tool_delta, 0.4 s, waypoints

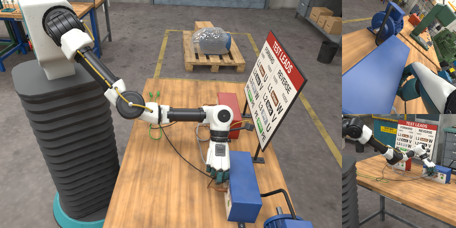R 189 722 578, 0 100 0, -6 0 -100, 9, tips 13 34 124, 24 57 126, 6 59 125, -10 43 56, -22 42 51. Base. Camera 780, 1 61 79, 100 -2 0

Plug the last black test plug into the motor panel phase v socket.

R495501502500500500506t500497500i501503500m500503500r500500500l500500500 B500500500
